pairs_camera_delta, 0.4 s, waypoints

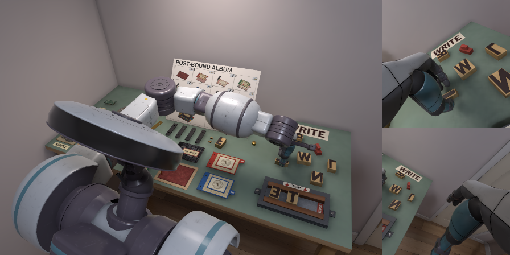R 578 76 667, 6 77 63, 50 -57 65, 119, tips 21 -14 152, 30 130 154, 6 130 155. L 366 119 1046, 6 77 63, -43 59 -68, 32, tips 21 -31 153, 30 -84 155, 5 -83 154. Camera 817, -6 -77 -64

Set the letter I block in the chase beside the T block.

R: position x=+0 y=+0 z=+0 thumb thumb_x=+0 thumb_y=+0 thumb_z=+0 | L: position x=+1 y=+11 z=+10 rotation rx=-0.1 ry=+0.1 rz=+0.1 grip=-12 thumb thumb_x=+0 thumb_y=-5 thumb_z=+0 index index_x=+0 index_y=+8 index_z=+0 middle middle_x=+0 middle_y=+8 middle_z=+0
